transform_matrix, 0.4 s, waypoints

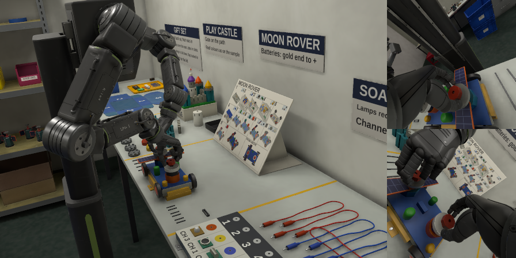R 190 -71 921, 0 -1 -100, 96 28 0, 35, tips 12 15 104, 20 63 105, 5 63 105, -8 34 55, -18 33 50. L 192 65 921, 0 0 -100, 92 39 0, 35, tips 13 -15 105, 20 -63 105, 5 -63 105, -9 -34 55, -18 -33 50. Base. Camera -120 -1171 1451, 32 88 -35, 92 -38 -9
right matrix: -0.282 0.960 0.003 0.190 0.960 0.282 -0.007 -0.071 -0.007 0.001 -1.000 0.921; gripper: 0.035; thumb: 0.012 0.015 0.104; index: 0.020 0.063 0.105; middle: 0.005 0.063 0.105; ring: -0.008 0.034 0.055; little: -0.018 0.033 0.050
left matrix: -0.388 0.922 0.000 0.192 0.922 0.388 0.003 0.065 0.003 0.001 -1.000 0.921; gripper: 0.035; thumb: 0.013 -0.015 0.105; index: 0.020 -0.063 0.105; middle: 0.005 -0.063 0.105; ring: -0.009 -0.034 0.055; little: -0.018 -0.033 0.050
base: 0.000 0.000 0.000

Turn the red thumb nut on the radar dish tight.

right matrix: -0.860 0.511 0.001 0.191 0.511 0.860 -0.001 -0.070 -0.001 0.000 -1.000 0.922; gripper: 0.036; index: 0.020 0.064 0.105; middle: 0.005 0.062 0.104; little: -0.018 0.032 0.050
left matrix: -0.932 0.363 0.002 0.191 0.363 0.932 -0.003 0.064 -0.002 -0.002 -1.000 0.921; thumb: 0.013 -0.016 0.105
